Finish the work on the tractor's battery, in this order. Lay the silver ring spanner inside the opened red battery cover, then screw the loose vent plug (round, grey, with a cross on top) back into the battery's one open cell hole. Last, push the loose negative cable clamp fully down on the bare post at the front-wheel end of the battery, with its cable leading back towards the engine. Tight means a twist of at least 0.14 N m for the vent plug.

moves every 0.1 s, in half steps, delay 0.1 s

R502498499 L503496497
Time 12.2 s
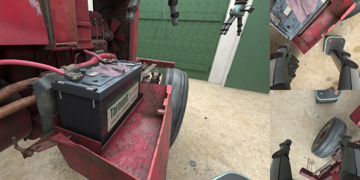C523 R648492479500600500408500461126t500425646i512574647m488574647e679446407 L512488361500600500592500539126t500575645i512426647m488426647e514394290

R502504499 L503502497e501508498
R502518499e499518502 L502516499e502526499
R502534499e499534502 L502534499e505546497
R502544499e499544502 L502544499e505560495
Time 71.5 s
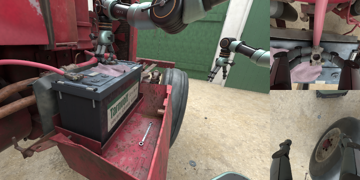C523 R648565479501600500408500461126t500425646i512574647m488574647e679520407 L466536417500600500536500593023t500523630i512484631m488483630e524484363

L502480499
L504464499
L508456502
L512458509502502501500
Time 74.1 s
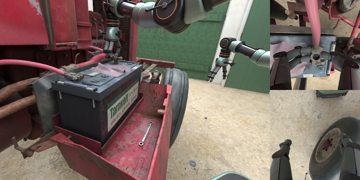C523 R648565479501600500408500461126t500425646i512574647m488574647e679520407 L473532428502600506538494592022t500523631i512484631m488482631e527483368

hold
L502498499
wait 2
L502504499
L502512499
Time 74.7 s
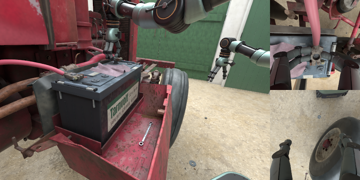C523 R648565479500600500408500461126t500425646i512574647m488574647e679520407 L473532428502600506538494592022t500523631i512484631m488482631e527483368

L502514499
L502514499
L502516499
L502516499
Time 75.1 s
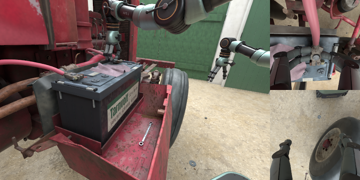C523 R648565479500600500408500461126t500425646i512574647m488574647e679520407 L473535428502600506538494592022t500522630i512484631m488482631e528484368

L501524498
L501530498
L501536496t500477485i500520488
L503540497
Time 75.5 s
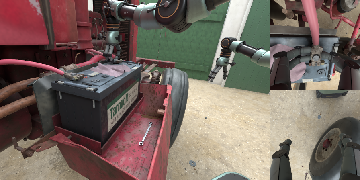C523 R649565479500600500408500461126t500425646i512574647m488574647e679520407 L473536428501600507538493592023t500523630i512483631m488482630e528483368

L503540497
hold
hold
L501528498
L501516498
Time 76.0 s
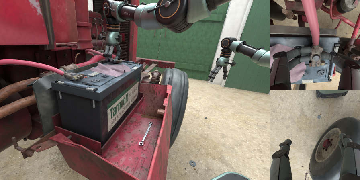C523 R649565479500600500408500461126t500425646i512574647m488574647e679520407 L474536428501600507538493592023t500523629i512483630m488482629e528484368

L501506498
L501496498
L501492498
L501490498
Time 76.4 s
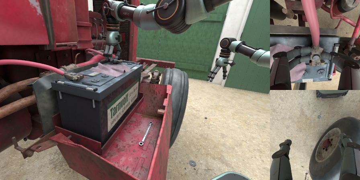C523 R648566479500600500408500461126t500425646i512574647m488574647e679520407 L474536428502600506538494592023t500522630i512483631m488482630e528484368

hold
L501490498
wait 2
L501494498
L501498498t500482490i500516492m500515492
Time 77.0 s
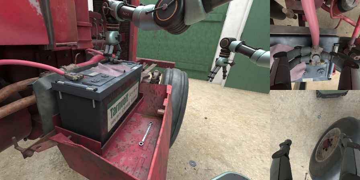C523 R648565479501600500408500461126t500425646i512574647m488574647e679520407 L474536428502600506538494592023t500522630i512483631m488482631e528484368

Lt500493497i500506498m500506498
Lt500501500i500499500m500499500
Lt500502500i500498500m500498500
Lt500503500i500496500m500496500
Lt500504500i500495500m500496500
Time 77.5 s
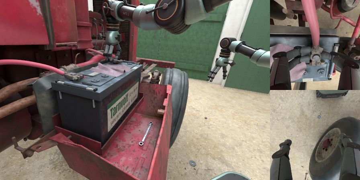C523 R648565479500600500408500461126t500425646i512574647m488574647e679520407 L473536428502600506538494592025t500524630i512482632m488480631e528484368

Lt500510500i500489499m500490499
Lt500506499m500492499
Lt500503499m500495500
hold
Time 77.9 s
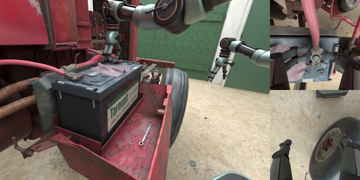C523 R648565479501600500408500461126t500425646i512574647m488574647e679520407 L473536428502600506538494592043t500532630i512472631m488472630e528484368

Lt500499500
hold
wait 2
R502494499 L503494497i500501500
R502484499e499484502 L502482499e501482504
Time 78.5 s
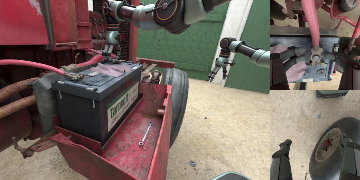C523 R648565479501600500408500461126t500425646i512574647m488574647e679520407 L473536428502600506538494592043t500531629i512470631m488471631e528484368

R502470499e499468502 L502468499e501464504
R502456499e499456504 L504454499e501454504
R502446499e498454506 L505444497e501452504
R500444500e498454506 L503444497e499450504
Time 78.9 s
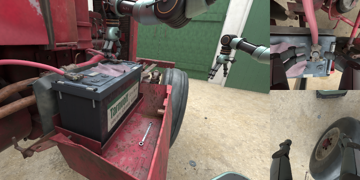C523 R648558479501600500408500461126t500425646i512574647m488574647e679512407 L473528428502600506538494592042t500531629i512471631m488471631e528476368

R501454498e499456504 L503454497e501454504
R501458498e499456502 L503456497e501454504
R502460499e499456502 L502458499e501452504
R502458499e499456504 L502456499e501452504
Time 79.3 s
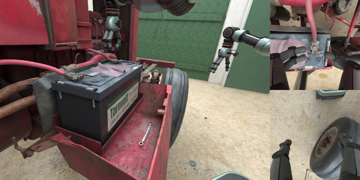C523 R648549479500600500408500461126t500425646i512574647m488574647e679505407 L473519428502600506538494592042t500531629i512471631m488471631e528469368

R502456499e499456504 L505456497e501454504
R502456499e499456504 L503456497e501454504
R502466499e499458502 L503464497e501456504
R502480499e499468502 L502478499e503464505
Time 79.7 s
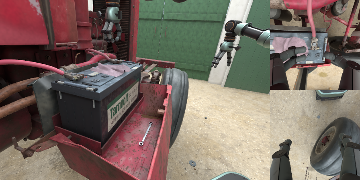C523 R648540479500600500408500461126t500425646i512574647m488574647e679496407 L473511428502600506538494592042t500531629i512471631m488471631e528460368

hold
hold
hold
hold
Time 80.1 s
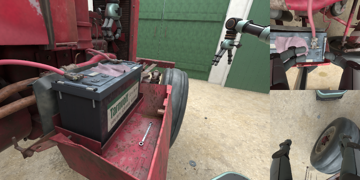C523 R648538479501600500408500461126t500425646i512574647m488574647e679493407 L473509428502600506538494592042t500531629i512471631m488471631e528456368

L503494497
hold
R501498498
hold
